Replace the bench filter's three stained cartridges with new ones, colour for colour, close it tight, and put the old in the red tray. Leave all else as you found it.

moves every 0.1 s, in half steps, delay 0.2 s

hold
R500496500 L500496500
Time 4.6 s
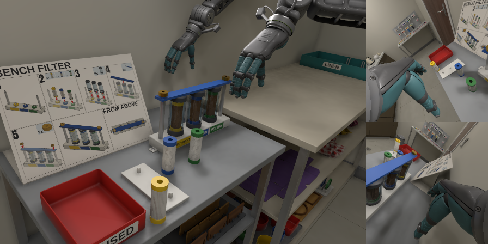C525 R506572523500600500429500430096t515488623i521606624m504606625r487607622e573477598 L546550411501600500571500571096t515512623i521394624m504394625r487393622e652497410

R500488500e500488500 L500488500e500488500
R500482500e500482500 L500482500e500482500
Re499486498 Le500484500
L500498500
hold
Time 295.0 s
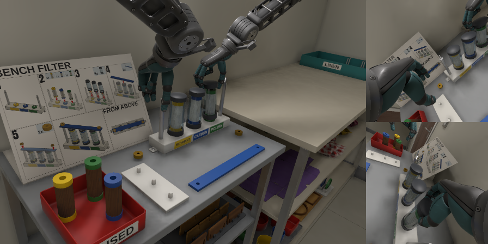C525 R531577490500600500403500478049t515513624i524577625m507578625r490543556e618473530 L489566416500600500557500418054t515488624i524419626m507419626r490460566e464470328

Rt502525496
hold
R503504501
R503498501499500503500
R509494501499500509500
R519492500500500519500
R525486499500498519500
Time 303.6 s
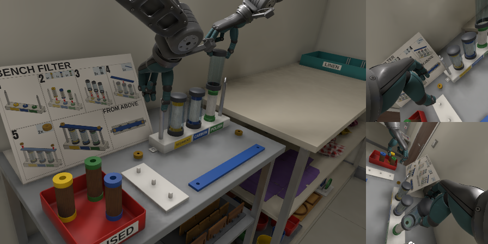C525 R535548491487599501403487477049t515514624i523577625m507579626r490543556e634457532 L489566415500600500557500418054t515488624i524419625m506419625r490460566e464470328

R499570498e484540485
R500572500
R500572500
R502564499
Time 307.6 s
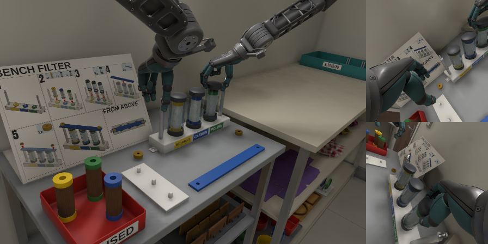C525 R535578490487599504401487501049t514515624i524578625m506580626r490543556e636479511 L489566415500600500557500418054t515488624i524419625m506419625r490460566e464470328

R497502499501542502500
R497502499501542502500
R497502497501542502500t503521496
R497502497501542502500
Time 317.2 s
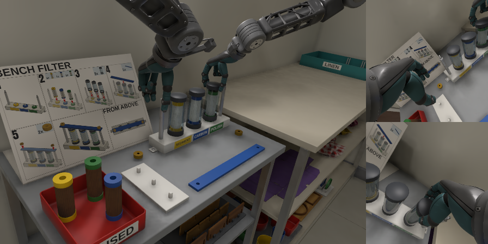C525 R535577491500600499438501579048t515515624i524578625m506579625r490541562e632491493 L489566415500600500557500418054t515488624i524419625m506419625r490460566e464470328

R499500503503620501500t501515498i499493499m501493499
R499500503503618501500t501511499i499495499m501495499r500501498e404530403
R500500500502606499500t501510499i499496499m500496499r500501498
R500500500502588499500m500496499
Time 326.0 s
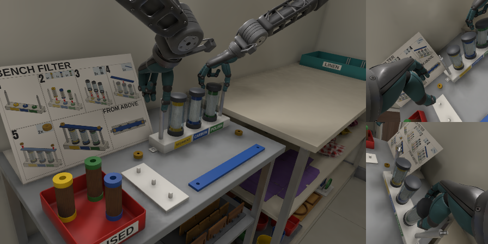C525 R535578491500600501400500507061t515508625i523584625m506585626r490540566e629478518 L489566416500600500557500418054t515488624i524419625m506419625r490460566e464470328

Rt500504500
Rt500501500i500499500m500499500
Rt501518498i499491499m500491498r500501499
R499500498500504500500t502536491i499482497m500483495r500500497
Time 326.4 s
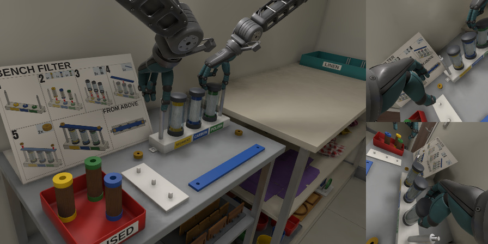C525 R535578491500600501403500477053t515512625i524580626m506580626r490540566e622473528 L489566415500600500557500418054t515488624i524419625m506419625r490460566e464470328

R499500498500528500500t504547483i498475494m499476491
R499500496500558500500t504543486i498477495m499479493r500500497
R497500497501584502500t504537489i498481496m499482494r500500497e552550407
R497500499501600502500t504530493i498485498m500485496r500500497
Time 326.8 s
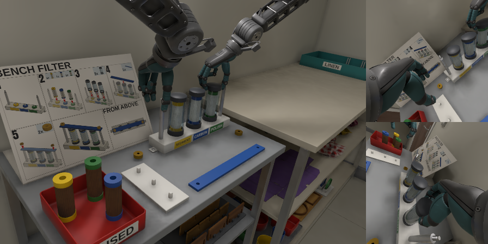C525 R535578491500600500401500484049t515515624i524579625m506578625r490540563e624474526 L489566416500600500557500418054t515488624i524419625m506419625r490460566e464470328

R498500501501612504500t504522496i498489499m500489498r500500497
R498500501501618504500t503514498i499494499m501494498r500501497e506564375
R498500501501620502500t503509499i499496500m501496499r500501497
R496500501501620502500t502507499i499497499m501497499
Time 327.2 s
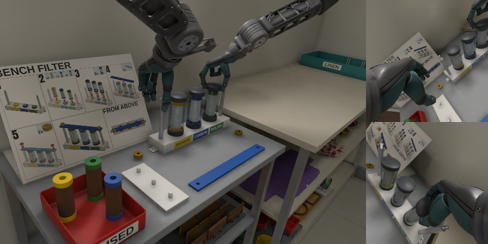C525 R535578491500600500412501548049t514514624i524579625m506578625r490540560e633485505 L489566416500600500557500418054t515488624i524419625m506419625r490460566e464470328

R496500501503620501500t503511499i499495499m500495499r500501499e444556371
R498500501503620501500t503521497i499491499m500491498r499502500
R498500501503620501500t504532493i499485498m500486496e413540399
R498500501503618501500t505535492i499484498m500485496r500501500
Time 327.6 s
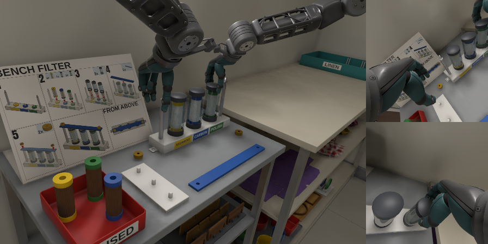C525 R536578491500600499476501597051t514513624i523579625m506579625r490541557e627497480 L489566415500600500557500418054t515488624i524419625m506419625r490460566e464470328

R497500503502606499500t505535491i498482497m499483496r500500499e406522434
R497500503502590499500t504529494i498485498m499486497
R497500503502558499500t501512499i499494499m500494499
Rt500499500i500501500m501501500r500500501
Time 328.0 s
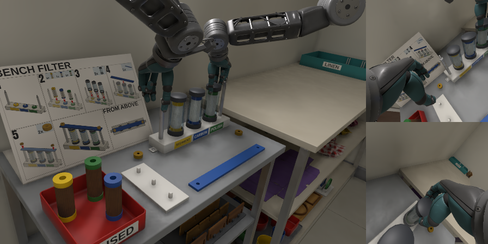C525 R536579491500600500552501585049t514514624i524578625m506578625r490543556e610503462 L489566415500600500557500418054t515488624i524419625m506419625r490460566e464470328

R499500503500482500500t500497500i500503500m501503500
R499500503500446500500t501496500i500505500m501505500
R499500503500414500500t501495500i500507500m500507500r500499503e573490561
R498500501501394497500t501496500i500505500r500499505
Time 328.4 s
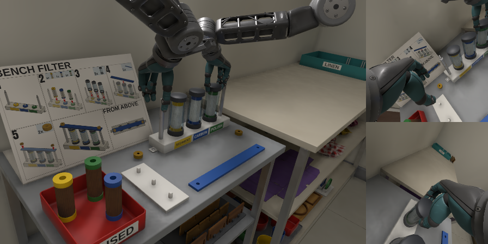C525 R536579491500600500569500572053t513511624i524580625m506580625r490543557e604504458 L489566415500600500557500418054t515488624i524419625m506419625r490460566e464470328

R500498500501386497500t501499500i500502500m500502500r500499505
R501500497499382498500r500499505e584462610
R501500497497382499500r500499504
R501500502498382501500
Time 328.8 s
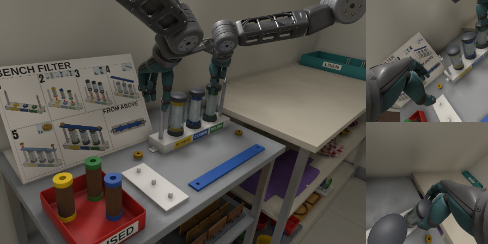C525 R535578492501600501508499600064t515507624i524586625m506586625r490542561e620501472 L489566415500600500557500418054t515488624i524419625m506419625r490460566e464470328

R498498501498382501500e538438625
R498498501497382499500
R498498501497384499500
R497500499497386499500t500502500i500498500m500497500r500499501e475436619
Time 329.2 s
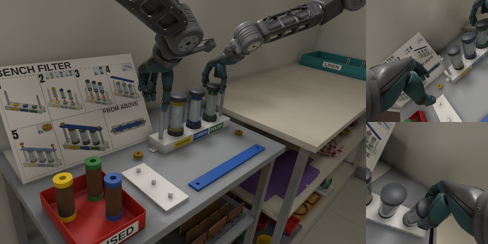C525 R535578491500600501432500573063t515507624i524586625m507586625r490541565e632490496 L489566415500600500557500418054t515488624i524419625m506419625r490460566e464470328

R498500501498396501500t500505500i500495500m500495500
R498498505498412501500t500505500i500495500m500495500
R499498503498462501500t500505500i500495500m500495500
R496500501498524501500t500504500i500495500m500499500
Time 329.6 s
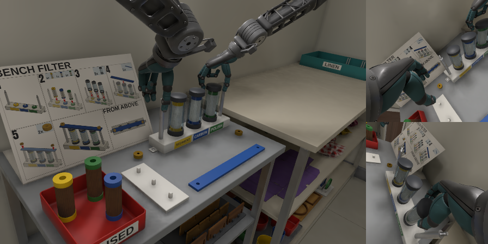C525 R535578491500600501400500503059t515509624i524584625m507583625r490540566e628478519 L489566416500600500557500418054t515488624i524419625m506419625r490460566e464470328

R500502494498572501500t500503500i500498500m500499500e547544422
R499500498498596501500t503523497i499490499m499490498r500501498
R499500503501608502500t505540489i498481496m499480494r500500497
R499500503501616502500t506547484i497476495m499476492e511564375
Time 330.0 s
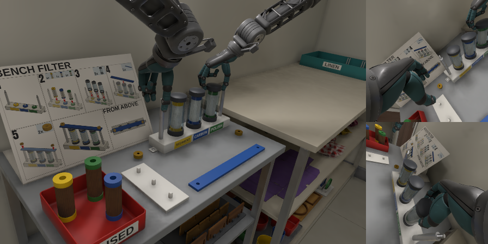C525 R535578491500600500400500507053t514512624i524580625m507580626r490540566e629478518 L489566415500600500557500418054t515488624i524419625m506419625r490460566e464470328

R497500503503620501500t504542486i498479495m500479493r500500497
R497500503503622501500t504539488r500500497e467562372
R497500503503622501500t503532492i498483497m500483496r500500497
R497500503503620501500t502524495i498487498m500487497r500501497
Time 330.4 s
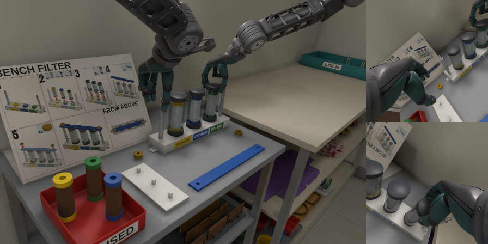C525 R535578491500600499433501574048t515515625i524579625m506579625r490540563e632490495 L489566415500600500557500418054t515488624i524419625m506419625r490460566e464470328

R499500503503620501500t501518497i498491499m500491498r500501497e417542385
R499500503503620501500t501513498i499493499m500493498r500501497
R499500503503612501500t501510499i499495500m500495499
R498500501502596499500t501512499m500494499r500501498
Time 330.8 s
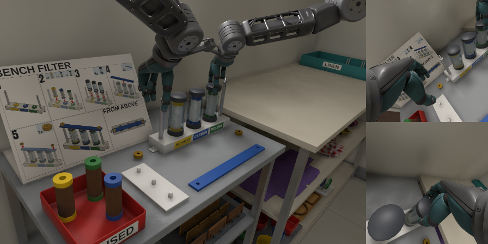C525 R536579491500600499510501599049t515514624i524578625m506578625r490541559e620500470 L489566415500600500557500418054t515488624i524419625m506419625r490460566e464470328

R498500501502568499500t501506500i499497500m500497500r500501500e436506463
R498500501500534500500t500501500i500500499m500499500r500500501
R500500500500494500500t501498500i500502500m500502500
R500500500500456500500t501496500i500504500m500504500r500499501
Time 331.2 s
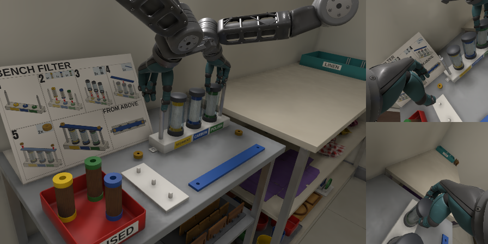C525 R536579491500600500570500572051t514513624i524579626m506579626r490542556e603503456 L489566415500600500557500418054t515488624i524419625m506419625r490460566e464470328

R501500502502422499500t501493500i500507500m500507500r500499502
R501500502499398498500t500496500i500505500r500499505
R500500500499386498500t500499500m501503500r500499506e593476594
R499500498499382498500r500500505
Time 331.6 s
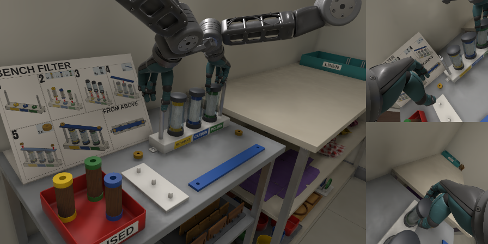C525 R536579492500600500551500586060t515508624i524583625m506583626r490541558e609503460 L489566415500600500557500418054t515488624i524419625m506419625r490460566e464470328

R500500500500382500500t500501500r500500503
R500500500500382500500e564450626
R500498500497382499500r500500501
R498498501497382499500
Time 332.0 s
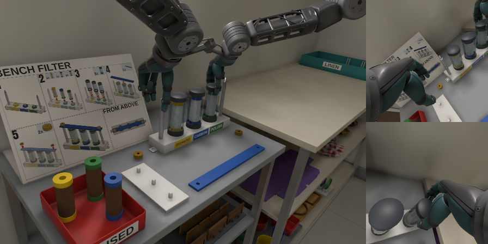C525 R535579492500600501473500596064t515507624i524586625m507586626r490540565e627497480 L489566415500600500557500418054t515488624i524419625m506419625r490460566e464470328

R498498501497384499500e504434626
R500500500498388501500
R499500503498394501500t500505500i500495500m500495500
R500500500497406499500
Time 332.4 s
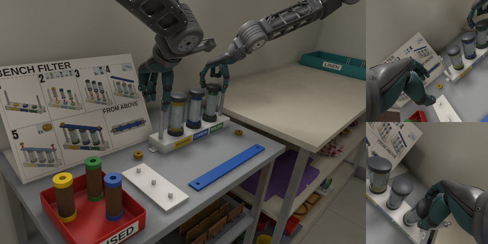C525 R535579491501600501411500546064t515507624i524586625m507586626r490540566e633485505 L489566415500600500557500418054t515488624i524419625m506419625r490460566e464470328

R497498503498428501500t500505500i500495500m500495500
R499498504498462501500t500504500i500495500m500495500
Ri500498500m500498499
R500500500t501522497i499490499m499490497r500500498
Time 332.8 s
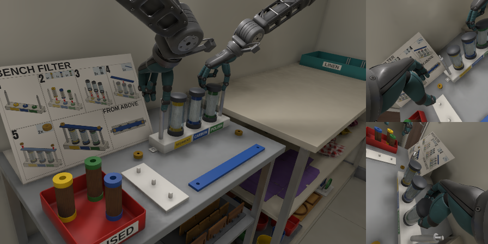C525 R535578491500600501402500483054t515512624i524581625m507581626r490540566e624475525 L489566416500600500557500418054t515488624i524419625m506419625r490460566e464470328

Rt503539489i498480496m499481494r500500497
R498500501500502500500t504546485i498476495m499477493
R497500499500528500500t504545484m500477493r500500497e517514477
R497500499500562500500t504547483i497473494m500475492r500500497e538534446
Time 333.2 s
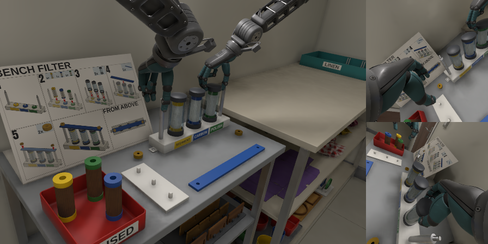C525 R535578491500600500403500477049t516515624i524579625m506579625r490540564e623473527 L489566415500600500557500418054t515488624i524419625m506419625r490460566e464470328

R497500499501586502500t503544485i497476495m500477493
R498500501501598502500t503538489i497480496m500481495r500501497
R499500503501604502500t504531492i498485497m500485496e524556394
R499500503503606501500t504522495i498489498m499489497r500501497
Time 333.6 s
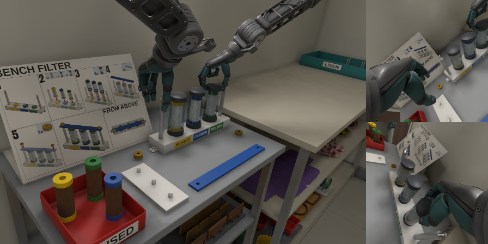C525 R535578491500600500401500512048t514515625i525578625m506578625r490540560e629479518 L489566416500600500557500418054t515488624i524419625m506419625r490460566e464470328

R499500503503606501500t503517498i498492499m499491499e487558392
R498500501503606501500t502515498i498493499m500493499r500501498
R499500503503602501500t503521497i498490499m500490498
R500500500503592501500t503529494i498487498m500488497r500501499e456542407
